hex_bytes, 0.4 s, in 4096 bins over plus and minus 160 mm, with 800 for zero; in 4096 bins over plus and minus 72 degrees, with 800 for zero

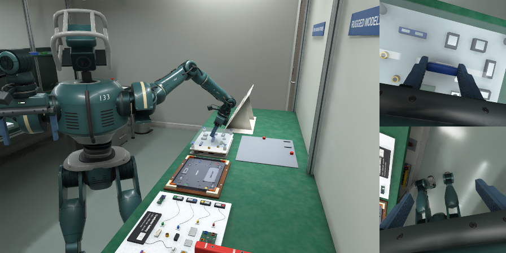R -441 271 696, 0 100 0, -95 0 -30, 110. L 138 532 1455, -39 91 10, 27 1 96, 51. Base. Camera 616, 0 32 95, 100 0 0

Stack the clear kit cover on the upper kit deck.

8008008008008008000007D97FD8568008008009F5800800800
